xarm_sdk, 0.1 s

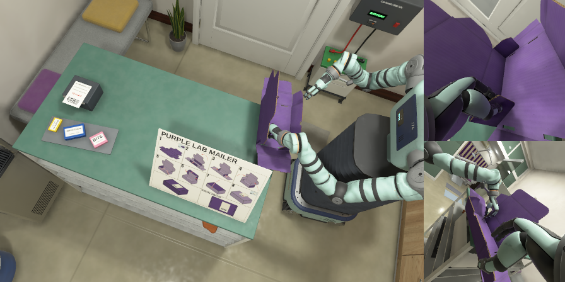R 409 -143 968, 26 28 -93, 62 69 38, 49, tips 13 8 104, 18 70 105, 3 70 105. L 562 83 921, 18 -1 -98, -69 71 -13, 0, tips 13 -36 103, 18 -44 105, 4 -45 104. Base. Camera 771 665 2101, 2 -38 -92, -97 -23 8
right.set_servo_cartesian([408.5, -142.5, 968.2, 157.8, 0.4, 138.1])
right.set_gripper_position(518)
right.move_thumb(12.8, 8.5, 104.4)
right.move_index(17.6, 69.9, 104.9)
right.move_middle(3.0, 70.4, 105.1)
left.set_servo_cartesian([561.6, 83.2, 920.5, -172.4, 7.2, -135.1])
left.set_gripper_position(0)
left.move_thumb(12.6, -35.5, 103.0)
left.move_index(18.2, -44.2, 105.4)
left.move_middle(4.0, -44.5, 104.3)
base.move(0.0, 0.0, 0.0)

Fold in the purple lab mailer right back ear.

right.set_servo_cartesian([420.7, -144.2, 955.2, 158.1, -0.2, 139.1])
right.set_gripper_position(524)
right.move_thumb(12.9, 8.6, 104.4)
right.move_index(17.6, 69.6, 104.9)
right.move_middle(2.9, 70.1, 105.9)
left.set_servo_cartesian([561.7, 83.7, 909.5, -173.1, 6.9, -135.4])
left.move_thumb(17.8, -65.3, 85.1)
left.move_index(15.1, -21.5, 92.2)
left.move_middle(4.3, -33.5, 98.5)
base.move(0.0, 0.1, 0.0)
